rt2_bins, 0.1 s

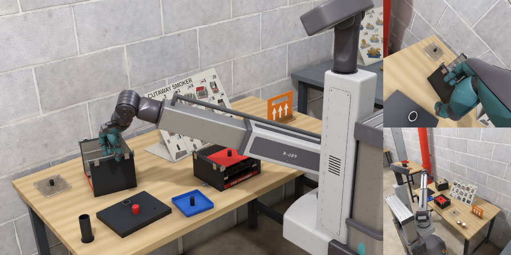R 551 578 204, -3 0 -100, 99 10 -3, 50, tips 15 15 122, 21 80 123, 4 80 123, -13 81 120, -28 82 106. Base. Camera -798 1242 959, 73 -54 -41, -62 -79 -6

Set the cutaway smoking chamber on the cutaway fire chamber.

0 141 123 126 128 127 115 117 128 128 128 128 128 128 128 128 128 128 128 128 128 128 128 128 128 128
